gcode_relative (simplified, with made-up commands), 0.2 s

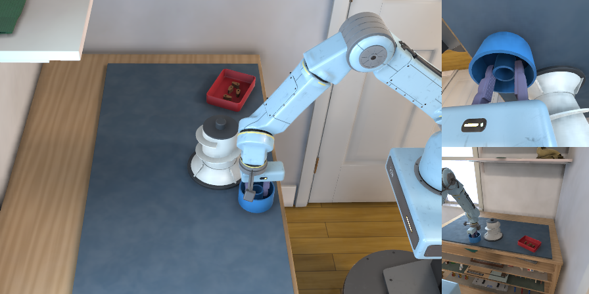R 579 46 45, 0 0 -100, 100 6 0, 33. Base. Camera 732 1052 1158, -5 -72 -69, -100 4 4

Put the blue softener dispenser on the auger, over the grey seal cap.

G91 G1 X-0.1 Y0.0 Z5.5 A0.0 B0.0 C0.0 S0.0
